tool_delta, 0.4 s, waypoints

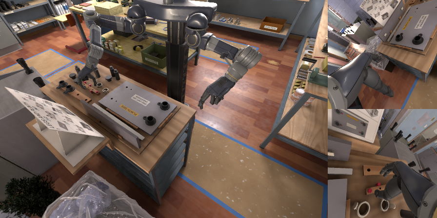R -512 650 803, 0 100 0, -94 0 -33, 52, tips 15 13 124, 24 80 126, 6 80 125, -10 40 66, -21 39 60. L 202 537 518, 0 100 0, 92 0 40, 96, tips 15 12 123, 23 -106 124, 6 -106 125, -10 -40 66, -22 -39 60. Base. Camera 1605, -3 75 67, 100 4 0

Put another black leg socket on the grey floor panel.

R405632508499500501501t500500500i500500500m500500500r500500500l501500499 L500500500t500500500i500500500r500500500l501501500 B500500500
